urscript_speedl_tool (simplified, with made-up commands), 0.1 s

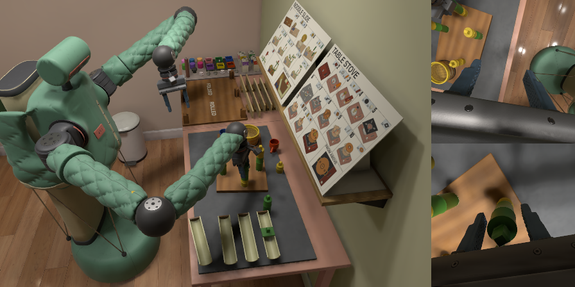R 89 1031 989, 18 98 -7, -35 0 -94, 54. L -182 761 1102, 18 96 -23, -98 17 -9, 66. Camera 1155, -3 66 75, 100 4 0

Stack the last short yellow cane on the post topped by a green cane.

right: speedl(in_tool([-0.001, -0.005, -0.045, 0.00, 0.00, 0.00]), a=5)
right: rq_move(129)
left: speedl(in_tool([0.001, 0.004, -0.002, 0.00, 0.00, 0.00]), a=5)
left: rq_move(101)
